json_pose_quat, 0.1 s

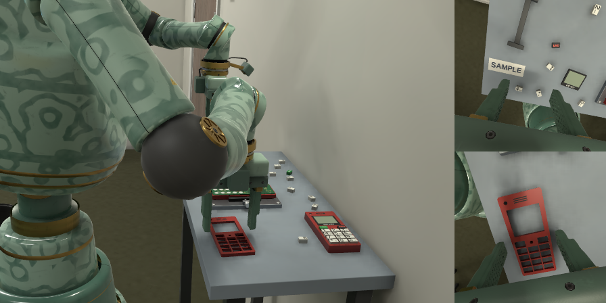R 330 -152 808, 0 0 -100, 100 6 0, 70. L 353 224 882, 0 -1 -100, 2 -100 1, 58. Base. Camera 160 -924 1196, 19 93 -31, 98 -18 6
{"right": {"position": [0.330, -0.152, 0.808], "rotation": [0.001, -0.687, -0.727, 0.001], "gripper": 0.070}, "left": {"position": [0.353, 0.224, 0.882], "rotation": [0.006, 1.000, 0.009, 0.000], "gripper": 0.058}, "base": [0.000, 0.000, 0.000]}

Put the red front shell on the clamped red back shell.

{"right": {"position": [0.330, -0.152, 0.796], "rotation": [0.000, -0.687, -0.727, -0.001]}, "left": {"position": [0.352, 0.224, 0.882]}}
